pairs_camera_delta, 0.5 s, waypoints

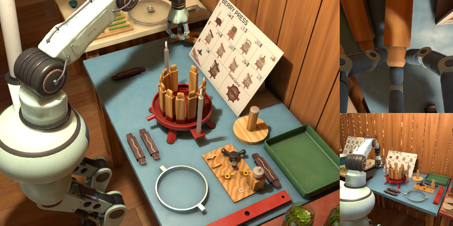R 37 -345 1770, 1 67 74, -19 73 -66, 18, tips 0 -20 146, 15 11 145, -10 6 143. Base. Camera 1136, -1 -68 -73

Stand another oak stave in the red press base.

position x=-1 y=-45 z=-50 rotation rx=-0.1 ry=-0.1 rz=+0.1 grip=-14 thumb thumb_x=+0 thumb_y=+4 thumb_z=-1 index index_x=-3 index_y=-7 index_z=-2 middle middle_x=+0 middle_y=+0 middle_z=+0 | base forward=+0 left=+0 turn_left=+0.0
